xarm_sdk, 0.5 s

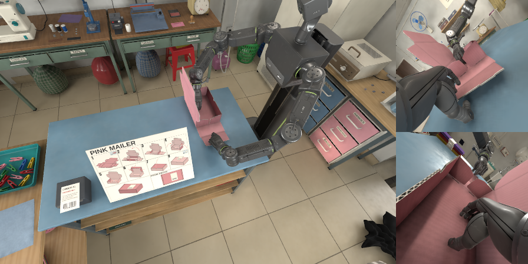R 572 -45 834, 4 0 -100, 14 99 1, 55, tips 14 5 104, 17 71 105, 4 74 105, -11 72 102, -23 74 92. L 566 247 836, 7 -43 -90, -15 89 -43, 25, tips 14 -13 91, 13 -65 91, 5 -37 62, -8 -34 56, -18 -32 50. Base. Camera 870 713 1777, -21 -50 -84, -95 30 6
right.set_servo_cartesian([572.5, -45.0, 834.4, 179.5, 2.0, 172.1])
right.set_gripper_position(576)
right.move_thumb(13.7, 5.1, 103.9)
right.move_index(17.4, 71.1, 105.0)
right.move_middle(3.5, 73.5, 105.0)
right.move_ring(-10.5, 72.4, 101.9)
right.move_little(-22.9, 74.5, 91.9)
left.set_servo_cartesian([565.9, 247.4, 836.2, -154.3, 0.0, -170.1])
left.set_gripper_position(264)
left.move_thumb(13.6, -13.4, 90.6)
left.move_index(13.3, -65.3, 91.5)
left.move_middle(5.1, -36.7, 62.2)
left.move_ring(-8.2, -33.6, 55.5)
left.move_little(-17.9, -32.3, 49.8)
base.move(0.0, 0.0, 0.0)

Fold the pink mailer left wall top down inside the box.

right.set_servo_cartesian([571.6, -46.8, 816.7, 181.1, 1.9, 172.0])
right.set_gripper_position(622)
right.move_thumb(13.7, 4.4, 104.5)
right.move_index(18.1, 83.7, 104.2)
right.move_middle(3.5, 67.5, 105.0)
right.move_ring(-10.5, 72.5, 102.3)
right.move_little(-22.9, 74.7, 91.8)
left.set_servo_cartesian([560.6, 211.7, 859.9, -154.5, 0.0, -169.7])
left.move_thumb(13.6, -13.1, 90.8)
left.move_index(13.3, -65.3, 92.0)
left.move_middle(5.1, -36.7, 62.7)
left.move_ring(-8.3, -34.0, 55.7)
left.move_little(-17.5, -32.3, 50.6)
